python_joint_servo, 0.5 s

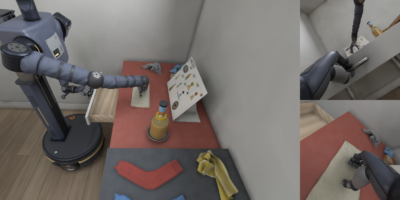R joints 67 -3 -82 28 108 -58 -73, 618 62 778, 0 0 -100, -1 100 0, 50, tips 15 14 124, 21 79 125, 4 79 125, -12 79 122, -28 81 109. L joints -35 22 -48 83 -137 -70 142, 212 107 680, 84 -11 -53, -52 7 -85, 0, tips 16 -41 123, 22 -51 125, 6 -44 122, -12 -44 120, -27 -51 109. Torso joints 689. Base. Camera 626 -849 1572, 6 72 -69, 100 0 8
right.servo_j([1.171, -0.058, -1.436, 0.493, 1.882, -1.018, -1.279])
right.gripper.move(0.050)
right.move_thumb(0.015, 0.014, 0.124)
right.move_index(0.021, 0.079, 0.125)
right.move_middle(0.004, 0.079, 0.125)
right.move_ring(-0.012, 0.079, 0.122)
right.move_little(-0.028, 0.081, 0.109)
left.servo_j([-0.604, 0.388, -0.829, 1.445, -2.391, -1.222, 2.478])
left.gripper.move(0.000)
left.move_thumb(0.016, -0.041, 0.123)
left.move_index(0.022, -0.051, 0.125)
left.move_middle(0.006, -0.044, 0.122)
left.move_ring(-0.012, -0.044, 0.120)
left.move_little(-0.027, -0.051, 0.109)
torso.move(0.689)
base.move(0.000, 0.000, 0.000)

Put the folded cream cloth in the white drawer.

right.servo_j([1.167, -0.059, -1.435, 0.491, 1.880, -1.015, -1.282])
right.gripper.move(0.043)
right.move_thumb(0.015, 0.019, 0.124)
right.move_index(0.021, 0.074, 0.125)
right.move_middle(0.004, 0.074, 0.125)
right.move_ring(-0.012, 0.074, 0.122)
right.move_little(-0.028, 0.077, 0.109)
left.servo_j([-0.611, 0.390, -0.829, 1.455, -2.392, -1.220, 2.473])
left.move_thumb(0.018, -0.069, 0.109)
left.move_index(0.019, -0.035, 0.117)
left.move_middle(0.005, -0.040, 0.121)
left.move_ring(-0.012, -0.043, 0.119)
left.move_little(-0.025, -0.048, 0.108)
